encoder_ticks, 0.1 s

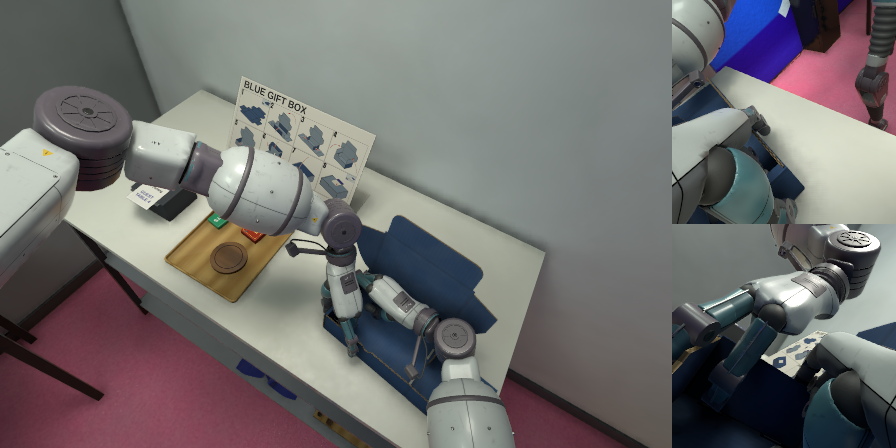R joints 40 26 -41 80 110 -47 -79, 682 31 36, 16 61 -77, 18 75 63, 36, tips 23 20 143, 22 98 145, 8 54 93. L joints 94 30 -116 86 -62 55 108, 598 66 37, -3 21 -98, 43 89 18, 48, tips 21 -48 153, 30 -160 130, 5 -74 156. Torso joints 553. Camera 264 -98 883, 53 28 -80, 54 -84 7
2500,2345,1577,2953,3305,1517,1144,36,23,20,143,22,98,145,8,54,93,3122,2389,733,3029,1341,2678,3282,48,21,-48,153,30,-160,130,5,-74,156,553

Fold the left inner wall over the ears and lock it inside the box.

2499,2344,1581,2954,3306,1514,1139,35,22,15,143,23,84,142,8,54,92,3125,2390,732,3033,1339,2677,3286,45,21,-48,153,29,-160,130,7,-67,151,553
